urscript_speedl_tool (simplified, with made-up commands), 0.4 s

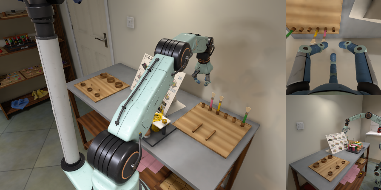R 341 543 944, 20 96 21, -25 -15 95, 34, tips 0 -25 146, 22 13 147, -22 13 147. Base. Camera 1596, -1 55 83, 100 2 0

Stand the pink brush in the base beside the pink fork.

speedl(in_tool([-0.116, -0.044, 0.154, -0.04, -0.04, 0.00]), a=5)
rq_move(194)
set_thumb([0.000, 0.000, 0.000])
set_index([0.000, 0.000, 0.000])
set_middle([0.000, 0.000, 0.000])
set_base([0.000, 0.000, 0.000])
